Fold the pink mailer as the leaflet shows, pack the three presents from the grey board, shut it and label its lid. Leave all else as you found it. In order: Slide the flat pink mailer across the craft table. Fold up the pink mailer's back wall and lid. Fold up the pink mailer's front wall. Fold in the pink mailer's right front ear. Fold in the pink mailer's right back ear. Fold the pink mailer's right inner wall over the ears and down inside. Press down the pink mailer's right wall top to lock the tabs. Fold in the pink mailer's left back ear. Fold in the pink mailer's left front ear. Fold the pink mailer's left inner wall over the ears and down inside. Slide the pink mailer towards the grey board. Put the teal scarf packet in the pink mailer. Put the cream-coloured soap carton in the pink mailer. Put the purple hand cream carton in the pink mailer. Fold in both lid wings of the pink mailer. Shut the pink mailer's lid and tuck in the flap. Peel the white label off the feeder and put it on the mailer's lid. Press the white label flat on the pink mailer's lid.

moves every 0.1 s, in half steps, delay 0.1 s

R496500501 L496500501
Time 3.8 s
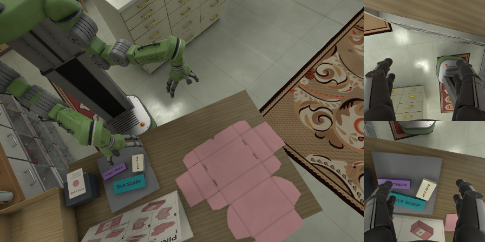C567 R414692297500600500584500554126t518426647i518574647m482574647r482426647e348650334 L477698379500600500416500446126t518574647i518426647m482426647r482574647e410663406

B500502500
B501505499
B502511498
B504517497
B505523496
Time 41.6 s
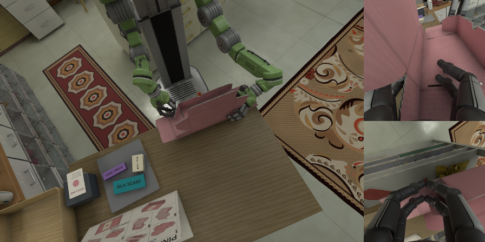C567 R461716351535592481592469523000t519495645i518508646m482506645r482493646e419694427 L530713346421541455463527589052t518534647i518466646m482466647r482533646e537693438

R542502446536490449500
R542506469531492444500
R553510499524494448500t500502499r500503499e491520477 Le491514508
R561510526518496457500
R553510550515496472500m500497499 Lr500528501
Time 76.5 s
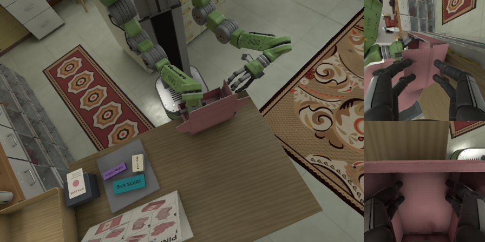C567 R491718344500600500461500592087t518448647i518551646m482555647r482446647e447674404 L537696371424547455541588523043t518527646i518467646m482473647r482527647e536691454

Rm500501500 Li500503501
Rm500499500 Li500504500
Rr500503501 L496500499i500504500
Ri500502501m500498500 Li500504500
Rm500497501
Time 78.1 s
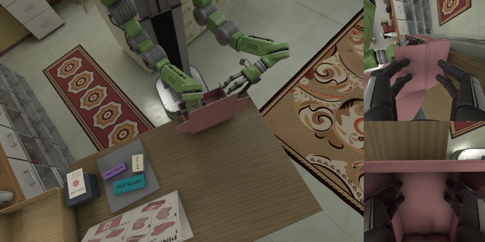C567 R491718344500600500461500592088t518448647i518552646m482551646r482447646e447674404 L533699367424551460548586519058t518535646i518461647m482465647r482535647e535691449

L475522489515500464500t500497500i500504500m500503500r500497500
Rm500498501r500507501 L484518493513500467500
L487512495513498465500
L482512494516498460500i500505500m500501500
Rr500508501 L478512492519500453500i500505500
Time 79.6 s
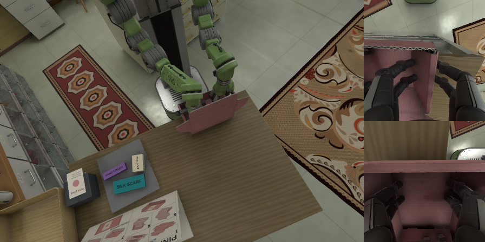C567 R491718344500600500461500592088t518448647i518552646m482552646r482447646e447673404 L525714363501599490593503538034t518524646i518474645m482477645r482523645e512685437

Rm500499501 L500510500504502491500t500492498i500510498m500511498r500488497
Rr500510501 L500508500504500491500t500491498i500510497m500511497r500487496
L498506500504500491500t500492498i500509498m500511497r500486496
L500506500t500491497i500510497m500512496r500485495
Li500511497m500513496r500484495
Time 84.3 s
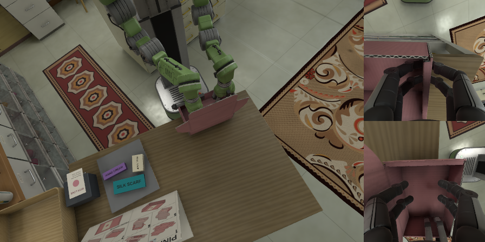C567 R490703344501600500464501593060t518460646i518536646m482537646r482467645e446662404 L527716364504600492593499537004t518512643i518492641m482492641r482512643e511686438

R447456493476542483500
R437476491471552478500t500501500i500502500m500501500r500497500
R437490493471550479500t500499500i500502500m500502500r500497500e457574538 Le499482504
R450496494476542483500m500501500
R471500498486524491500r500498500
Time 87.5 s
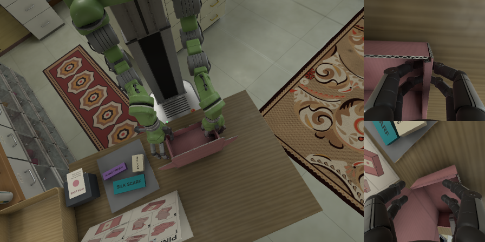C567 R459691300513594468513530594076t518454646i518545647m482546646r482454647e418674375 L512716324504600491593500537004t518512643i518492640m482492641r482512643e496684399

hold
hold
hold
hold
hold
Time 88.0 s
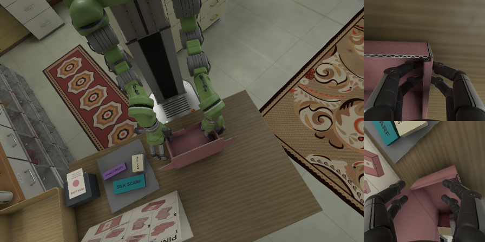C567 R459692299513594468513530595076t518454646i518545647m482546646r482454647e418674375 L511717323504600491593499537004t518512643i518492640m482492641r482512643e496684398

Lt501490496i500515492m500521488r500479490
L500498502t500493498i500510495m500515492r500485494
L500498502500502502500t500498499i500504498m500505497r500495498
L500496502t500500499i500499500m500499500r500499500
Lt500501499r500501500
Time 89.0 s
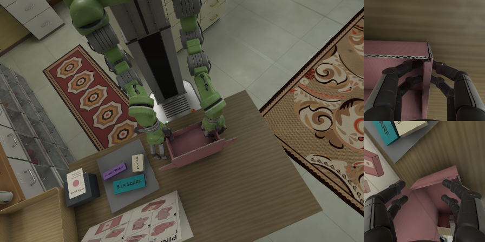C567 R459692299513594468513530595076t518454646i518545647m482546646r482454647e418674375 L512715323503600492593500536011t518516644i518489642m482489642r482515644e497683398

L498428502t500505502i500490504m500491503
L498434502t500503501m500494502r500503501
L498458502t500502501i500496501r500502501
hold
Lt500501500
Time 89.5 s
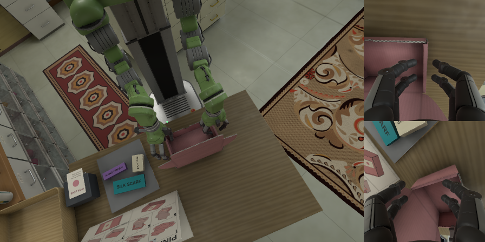C567 R459692299513594468513530595076t518454646i518545647m482546646r482454647e418674375 L512701323503600491593500536031t518524646i518477646m482477646r482524646e497671397

hold
hold
L498498502
L498496502
L498496500
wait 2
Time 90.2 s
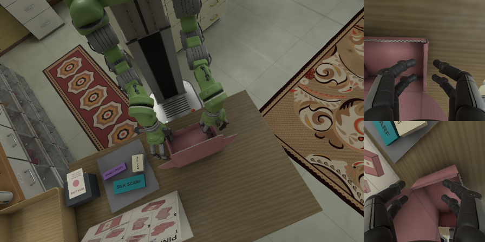C567 R459692299513594468513530595076t518454646i518545647m482546646r482454647e418674375 L512700323503600492593500536034t518525646i518475646m482476646r482525647e497670397

hold
R498494502 L500494502
R498482502e502484498 L500482502e502484498
R500466502e502468498 L500466502e502468498
R500450502e501454496 L498450502e502454498
R499446504e501450496 L499446504e501448496
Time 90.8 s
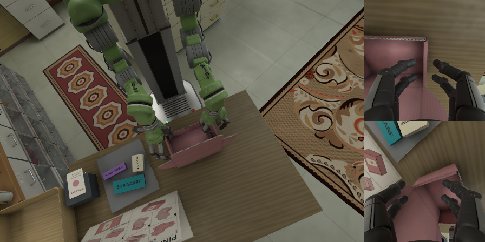C567 R459688299513594468513530595076t518454646i518545647m482546646r482454647e418671375 L512696323503600492593500536034t518525646i518475646m482476646r482525647e497667397

R498446502e501448496 L499446504e501448496
R498450502e502450498 L498450502e501452496
R500452502e502454498 L500454502e501454496
R500456502e502456498 L500456502e502456498
R500464502e500462498 L500464502e502464498
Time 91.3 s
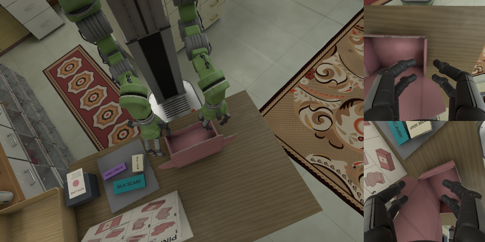C567 R459674299513594468513530595076t518454646i518545647m482546646r482454647e418658375 L512682323503600492593500536034t518525646i518475646m482476646r482525647e497654397

R498478502e498476500 L498478502e500478498
Le502494498
Re500498498 Le500500498
hold
hold
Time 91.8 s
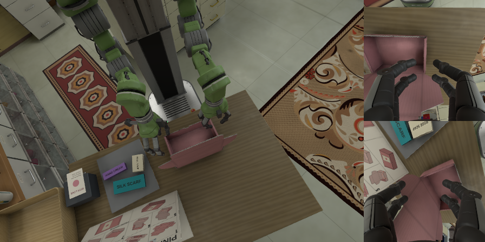C567 R459670299513594468513530595076t518454646i518545647m482546646r482454647e418653375 L512678323503600492593500536034t518525646i518475646m482476646r482525647e497649397

R495504503 L503498504
R477526505500496502500 L517498505495500497500t500498500i500503500m500503500r500496500
R454554504503492504500 L533502503491500494500t500495499i500508498m500508498r500491498
R434576496505488505500e483524506 L547506502486500491500t500499500i500501500m500501500r500498500e513528514
R421586484506484507500e477512507 L557508500483500487500t500495499i500506499m500506499r500493498e514526519
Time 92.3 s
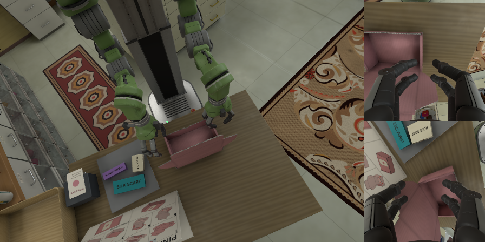C567 R454676299512594469510529595076t518454646i518545647m482546646r482454647e415656377 L515679323505599489593499536029t518523646i518478646m482478646r482522646e498651398

R410582472506482507500e477504507 L567512498483500485500t500502501i500497501m500497501r500504501e516530517
R405572459506482507500 L571518495485500485500m500497501
R404552441506482507500 L572522491485500487500t500503501i500496501
R408534423506480509500 L569526488487500486500
R416520409504480509500 L564530484489498486500
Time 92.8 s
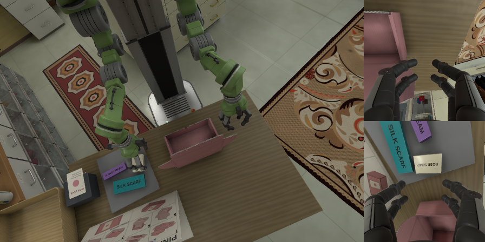C567 R429697288510597478491523597076t518454646i518545647m482546646r482454647e406660374 L535683321517595474593493536030t518523647i518478646m482477646r482523646e502660402

R424514402504482509500 L558532486491498486500
R436506407504486507500 L547528488493498487500
R451498422501488506500 L535522491494500489500
R474494456 L520512496
R493492487
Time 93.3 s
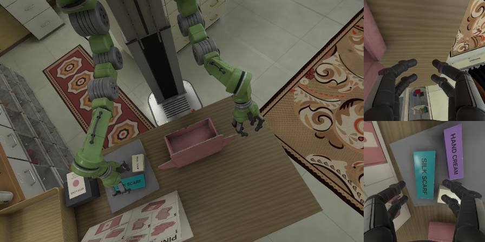C567 R412700265507599485476516596076t518454646i518545647m482546646r482454647e401653352 L548691316527591468592486538030t518523647i518477646m482477646r482523647e505667402

hold
L501496504500498500500
Re503538485
hold
hold
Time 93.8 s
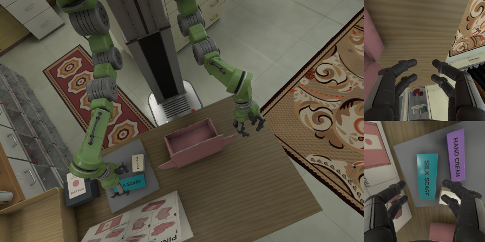C567 R412700265507598484476518595076t518454646i518545647m482546646r482454647e401652351 L548691317528591468591486538030t518523647i518477646m482477646r482523647e506667402

Re503536485
R499496504 L499498504
R497494507
R497494507
Re501536485
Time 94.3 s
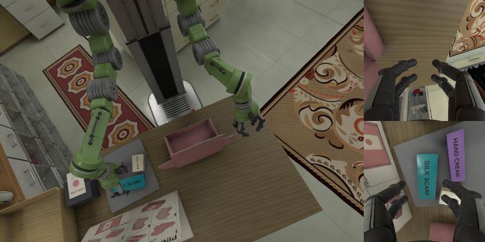C567 R412699265507598483476518595076t518454646i518545647m482546646r482454647e401652351 L548691317528591468591486538030t518523647i518477646m482477646r482523647e505667402

hold
Re503536483
hold
R498510500507500503500
R495530495518502506500
R494548493524502509500t500501500i500499500m500499500r500501500
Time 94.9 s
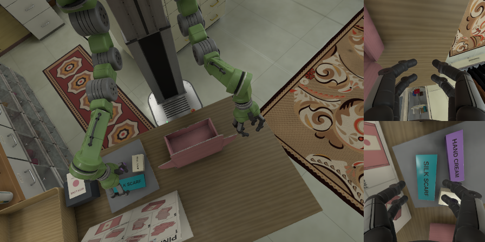C567 R412701265505599487476514596076t518454646i518545647m482546646r482454647e401651350 L548691317528591468591486538030t518523647i518477646m482477646r482523647e505667402

R494556493520502508500e510486451 Le502496498
R498556498513502505500t500502500i500498500m500498500r500502500
R498550502t500506500i500492499m500492500r500508500
R499532504t500502500i500499500m500498500r500502500
Rt500505500i500493500m500493500r500507500
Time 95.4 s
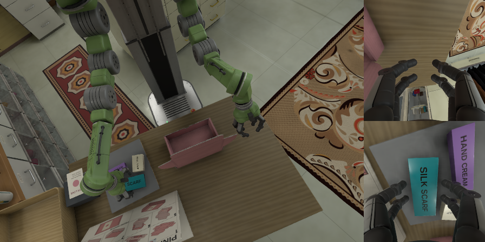C567 R410714263500600501477499597071t518456646i518543647m482543646r482457647e403649340 L548691316528591468591485538030t518523647i518477646m482477646r482523647e505667402

Rt500499500i500502500m500502500r500498500
hold
Rt500500501i500501500m500501500r500499500
Rt500501500
R501498504t500501500
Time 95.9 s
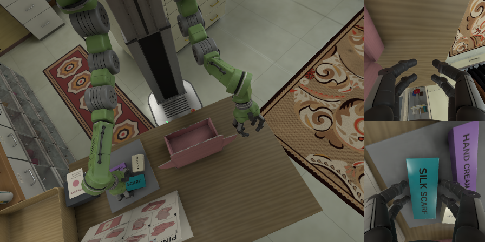C567 R410716263500600500477500597067t518458647i518541647m482542647r482458647e402650341 L548691317528591468591486538030t518523647i518477646m482477646r482523647e505667402

Rt500505500i500493500m500493500r500507500
Rt500502500i500498500m500498500r500502500
Rt500503500i500496500m500496500r500504500
Rt500507499i500491499m500491499r500509499
Rt500511499i500486498m500486498r500515498
Rt500510498i500486497m500486497r500514497
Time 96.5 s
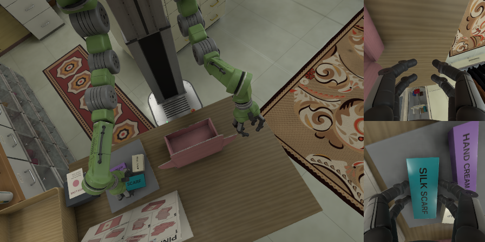C567 R410716264500600500477500597059t518462647i518537647m482537647r482462647e403650341 L548691317528591468591486538030t518523647i518477646m482477646r482523647e505667402

Rt500506499i500491498m500490498r500510498
Rt500507499i500488498m500488498r500511498
Rt500508499r500512498
hold
Rm500488498
R500484502
R500458502498500500500e500490502
R499436504496500499500e499490506
R499430506493500497500e496490509
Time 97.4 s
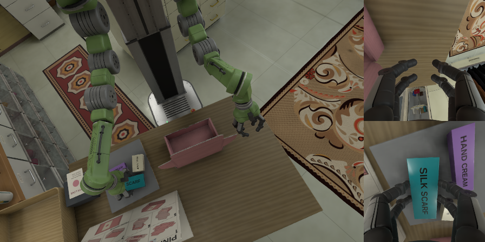C567 R410714263500600500477500597053t518465646i518534646m482534646r482466646e403649341 L548691317528591468591486538030t518523647i518477646m482477646r482523647e505667402

R499442504493500497500e498486509 Le502498498
R501472504
R501494504
hold
hold
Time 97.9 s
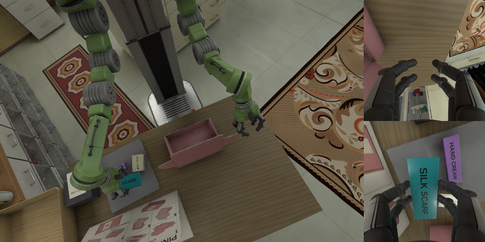C567 R410702264502600495477505597053t518465646i518534646m482534646r482466646e402648343 L548691317528591468591486538030t518523647i518477646m482477646r482523647e505667402

R516488537496496499500
R536476574491490498500
R556468603489488496500
R572466611491488496500
R590474606493490497500
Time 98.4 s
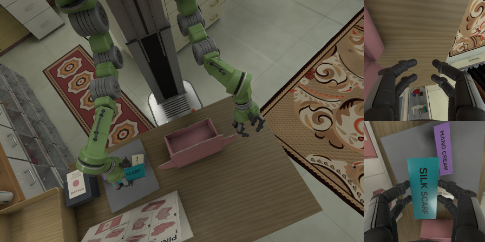C567 R417698275504599490472511595053t518465646i518534646m482534646r482466646e404654356 L548691317528591469591485538030t518523647i518477646m482477646r482523647e505667402

R603484593498492500500
R618494575502494500500
R627500559504496499500
R633500548506498501500
R636500543506498501500
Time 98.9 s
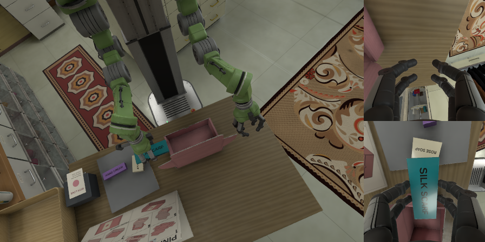C567 R444695297505599487466514593053t518465646i518534646m482534646r482466646e412657373 L548691317528591468591486538030t518523647i518477646m482477646r482523647e505667402

R637500539507498503500
R632504536509500502500
R617520531513500503500
R593542525515500505500
R552564516511500502500
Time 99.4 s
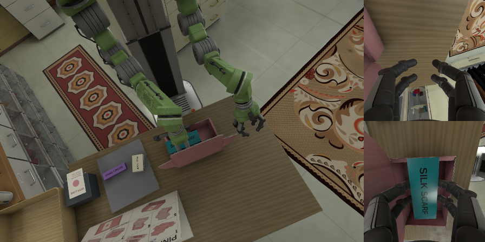C567 R478697307501600495465505594053t518465646i518534646m482534646r482466646e430650369 L548691317528591468591486538030t518523647i518477646m482477646r482523647e505667402

R518574506
R496572501
R492560502t500506499i500491499m500491499r500509499
R494542501t500502500i500497500m500497500r500503500
R498526500t500499500i500501500m500501500r500499500
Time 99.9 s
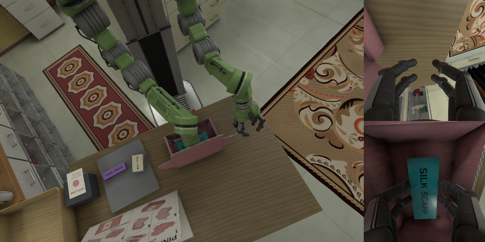C567 R485714309500600500465500594053t518465646i518534646m482534646r482466646e435655367 L548691317528591468591486538030t518523647i518477646m482477646r482523647e505667402

Rt500499500i500501500m500501500r500499500
Rt500498500i500502500m500502500r500498500
Rt500498500i500502500m500502500r500498500
R496498503t500494500i500506500m500506500r500494500
Ri500506500m500506500r500494500
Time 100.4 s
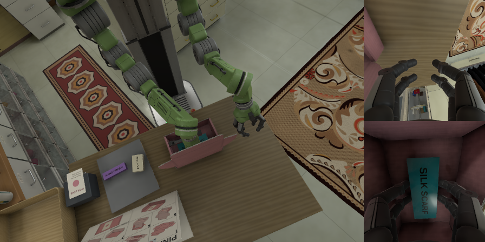C567 R486717308500600500465500594058t518463647i518537647m482537646r482463647e435657367 L549691317528591468591486538030t518523647i518477646m482477646r482523647e505667402

hold
Ri500503500
hold
hold
R498496502
R498484502
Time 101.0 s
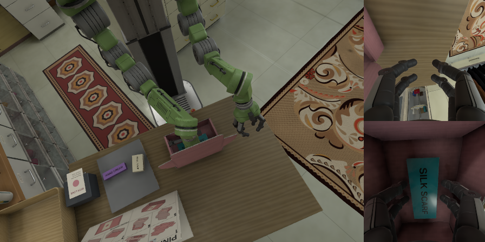C567 R485717308500600500465500594069t518457647i518543647m482542646r482457647e435657367 L548691317528591468591486538030t518523647i518477646m482477646r482523647e505667402

R498466502
R498438502
R494416501
R471414498489500496500
R443428492478502492500
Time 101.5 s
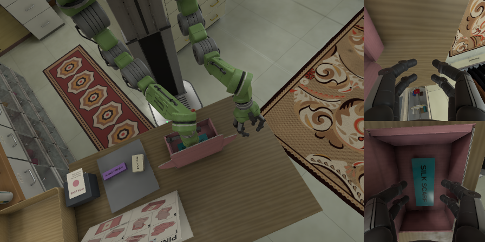C567 R485704308501600499465501594069t518457647i518543647m482543646r482457647e435651367 L548691317528591468591486538030t518523647i518477646m482477646r482523647e505667402

R413454486481516490500
R397476477490534490500
R396492471498554490500
R406498469504570491500
R403498467506578491500
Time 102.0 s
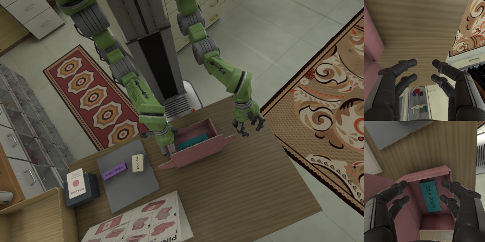C567 R462695302507599486494514599069t518457647i518543647m482543646r482457647e420654374 L548691317528591468591486538030t518523647i518477646m482477646r482523647e505667402

R395498465504578491500e459510490 Le502498498
R389496466504578489500e459514490
R391496468504578489500e461512488
R404498473504578489500e467502491
R424504477504578489500e474500493
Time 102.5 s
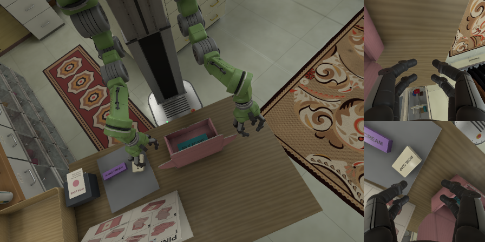C567 R438695294507599486556508583069t518457647i518543647m482543646r482457647e409656373 L548691317528591468591486538030t518523647i518477646m482477646r482523647e505667402

R441510480504578489500e480500492
R450516484504576491500e484512491 Le502498498
R463518489502570491500e489514496
R476516493503556493500e494508499
R489510498501532496500e498504498
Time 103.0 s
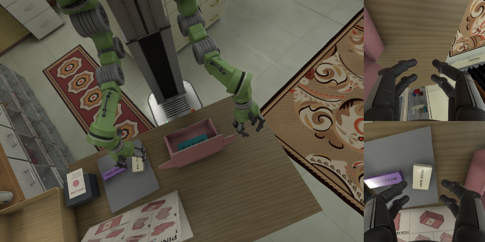C567 R422698288507599484597497524069t518457647i518543647m482543646r482457647e404657371 L548691317528591468591486538030t518523647i518477646m482477646r482523647e505666402

R498502500500512498500
R500498502
hold
R500502502502500502500
R501516496511500506500
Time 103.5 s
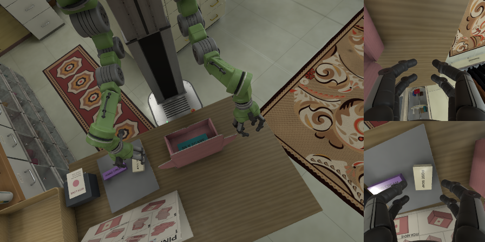C567 R421699288507599484599496514069t518457647i518543647m482543646r482457647e403658371 L548691317528591468591486538030t518523647i518477646m482477646r482523647e505666402

R501532487522500510500i500499500r500501500
R501544487522498510500
R502550491516498507500t500502500i500498500m500498500r500502500
R500550498509500504500t500504500i500495500m500495500r500505500
R498542502t500502500i500498500m500498500r500502500
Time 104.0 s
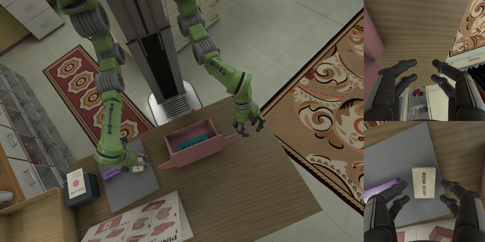C567 R421710285500600500599500514068t518458647i518542647m482542646r482458647e406655362 L548691316528591468591486538030t518523647i518477646m482477646r482523647e505666402

R499528504t500502500i500497500m500497500r500503500
R499514504t500506499i500492499m500492499r500508499
R500504502t500502500i500498500m500498500r500502500
Rt500505499i500492499m500492499r500508499
Rt500498500i500503500m500503500r500497500
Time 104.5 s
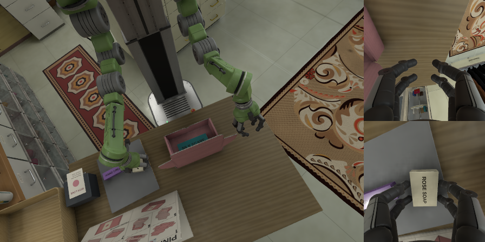C567 R421715285500600501599500514056t518464646i518535646m482535646r482465646e406658361 L548691317528591468591486538030t518523647i518477646m482477646r482523647e505666402

Rt500500501i500500501m500500501r500500501
Rt500500501i500502501m500502501r500498501
Rt500503500i500498500m500497500r500502500
Ri500496499m500496499r500504499
Rt500506499i500490498m500490498r500510498
Rt500501500i500498500m500498500r500502500
Rt500504499i500494499m500494499r500506499
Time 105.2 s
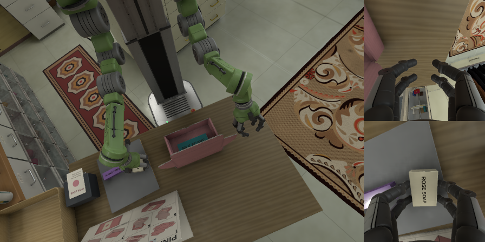C567 R421715285500600500599500514050t518467646i518532646m482533646r482467646e406658361 L548691317528591468591486538030t518523647i518477646m482477646r482523647e505666402

Rt500508499i500490498m500489498r500511498
Rt500509498i500487497m500487497r500514497
Rm500487498
R498494502
R498474502498500498500
R500452502496500499500
R501436504493500497500
R499436504493500497500
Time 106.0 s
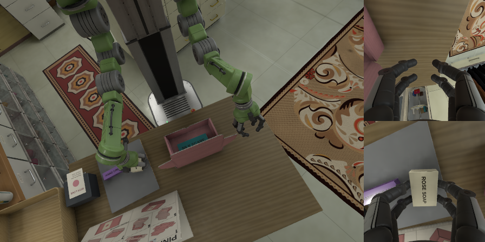C567 R421709285500600498599500514047t518468646i518531646m482532646r482468646e406656362 L548691317528591468591486538030t518523647i518477646m482477646r482523647e505666402

R499456504495500497500
hold
hold
hold
hold
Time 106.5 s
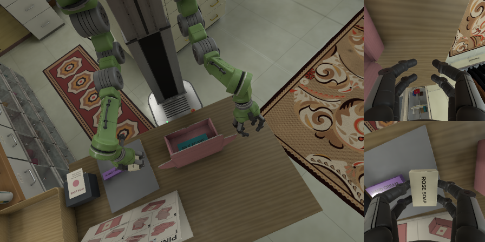C567 R421702285502600495599499514047t518468646i518531646m482532646r482468646e405653363 L548691317528591468591486538030t518523647i518477646m482477646r482523647e505666402

R532474514492482500500
R569454526483466497500
R604458537485468497500
R624476545494480499500
R635490547500490500500
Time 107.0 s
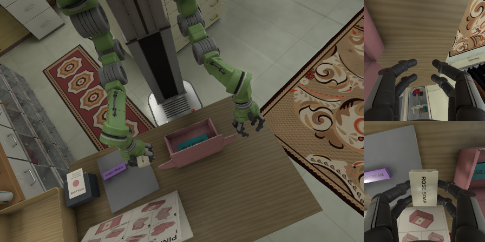C567 R434696289505599488595499531047t518468646i518531646m482532646r482468646e409654369 L548691317528591468591485538030t518523647i518477646m482477646r482523647e505666402

R637496547502494502500
R635500549
R633500550504498501500
R633498550506498501500e573480489 Le502498498
R633502548509498502500
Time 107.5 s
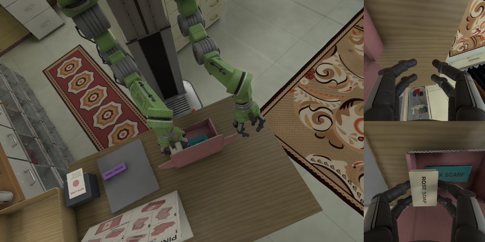C567 R473695303503599490593501536047t518468646i518531646m482532646r482468646e424650371 L548691317528591468591486538030t518523647i518477646m482477646r482523647e505666402

R616524539513500503500
R594544529515500505500
R552564516511500502500
R515570505t500507499i500489498m500488497r500512498
R496560501t500506499i500490498m500489497r500510498
